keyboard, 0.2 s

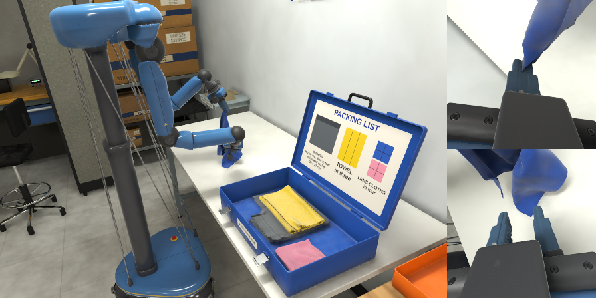R -16 719 1481, -18 70 69, 97 22 3, 32. L -20 540 1619, 46 88 10, -80 36 48, 2. Base. Camera 850, -3 43 90, 100 7 0

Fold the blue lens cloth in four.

R> a7 f3 w18 i3 q5 j2 x3 L> z2
